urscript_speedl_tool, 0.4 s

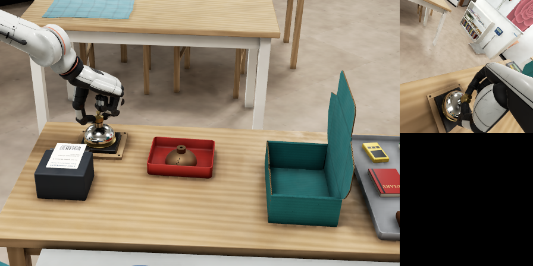R -248 807 1421, -2 100 0, 83 1 56, 9, tips 24 44 154, 25 85 155, 9 64 88, -14 60 80, -31 59 73. Base. Camera 887, 1 51 86, 100 -3 0

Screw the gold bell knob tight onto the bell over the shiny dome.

speedl(in_tool([-0.005, -0.003, 0.001, 0.00, 0.02, 0.69]), a=5)
rq_move(255)
set_thumb([0.000, 0.000, 0.000])
set_index([0.000, 0.000, 0.000])
set_middle([0.000, 0.000, 0.000])
set_ring([0.000, 0.000, 0.000])
set_little([0.000, 0.000, 0.000])
set_base([0.000, 0.000, 0.000])
